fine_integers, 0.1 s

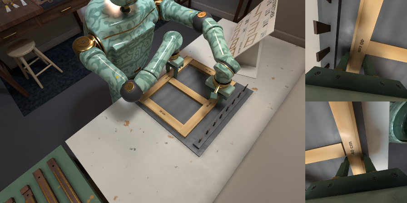R 423 40 23, 0 0 -100, -100 -1 0, 40. L 687 41 23, 1 -1 -100, -100 1 -1, 40. Base. Camera 835 -448 688, -44 36 -82, 70 71 -7
42331,3957,2304,-22292,22079,40,3974,68697,4061,2317,-22137,22266,-169,3971,0,0,0

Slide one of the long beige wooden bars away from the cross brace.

42996,3965,2146,-22293,22142,-12,115,68767,4061,2332,-22113,22234,-230,2958,15,5,1
